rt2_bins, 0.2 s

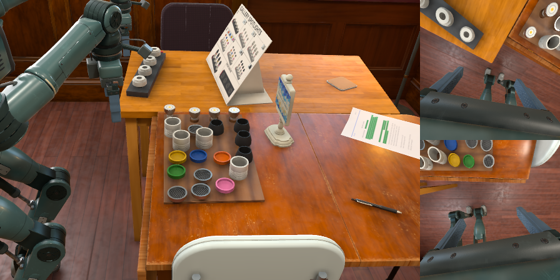R 399 -331 319, 1 0 -100, 0 -100 0, 110. L 499 180 242, 0 0 -100, 0 -100 0, 110. Base. Camera 324 -1209 838, 28 76 -58, 95 -31 5

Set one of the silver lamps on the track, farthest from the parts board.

0 128 128 128 128 128 128 0 128 128 128 128 128 128 0 136 127 122
